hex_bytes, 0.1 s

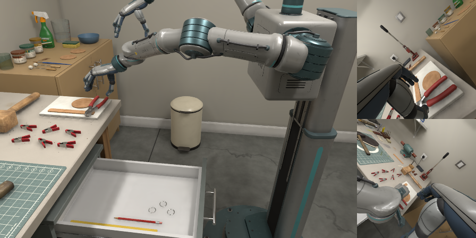R -176 234 1071, 0 100 0, -99 0 -11, 93, tips 15 -10 122, 21 103 119, 4 105 123, -13 105 119, -28 101 98. L -312 439 1018, -28 96 -5, 95 27 -12, 60, tips 15 -10 122, 21 -84 123, 4 -85 123, -13 -85 119, -27 -86 105. Camera 798, 1 49 87, 100 -1 0

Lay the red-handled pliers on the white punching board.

80080080080080080000080080080080080080080080080080080080080080080078A86F77A8008008005BE800800800800800800800800800800800800800800800
